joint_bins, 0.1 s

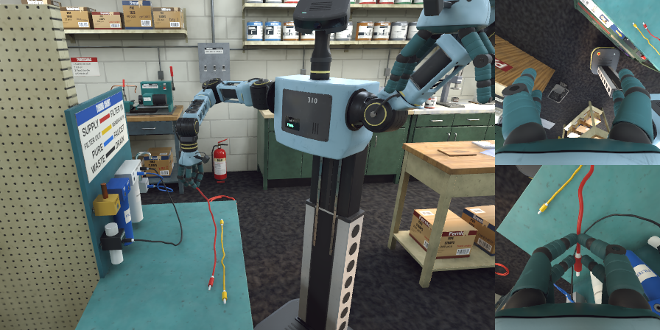R joints 77 88 -96 127 78 -74 25, 345 -336 227, 0 2 -100, 97 26 1, 0, tips 19 -6 132, 19 7 131, -19 12 130, -19 -10 130. L joints 8 140 5 78 -41 109 -94, 349 450 659, 0 0 -100, 0 -100 0, 112, tips 19 66 131, 19 -66 131, -19 -66 131, -19 66 131. Torso joints 857. Base. Camera 896 636 724, -61 -71 -36, -76 65 0

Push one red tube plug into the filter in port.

138 112 124 110 135 124 103 0 128 128 128 128 128 128 128 128 128 128 128 128 128 128 128 128 128 128 128 255 128 128 128 128 128 128 128 128 128 128 128 128 128 128 128 128
